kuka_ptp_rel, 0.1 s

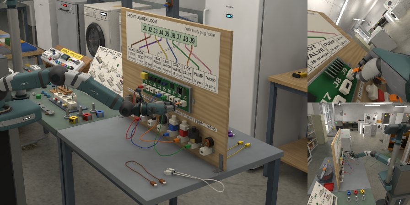R joints -43 69 52 -33 91, 685 629 257, 17 98 3, 98 -17 0, 4, tips 14 34 124, 16 61 125, 7 45 62. Torso joints 668. Base. Camera 2252 -742 995, -74 58 -33, 62 78 -1

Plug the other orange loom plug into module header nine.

GRIP(0.0)
SET_thumb({thumb_x -0.4, thumb_y -1.2, thumb_z 0.3})
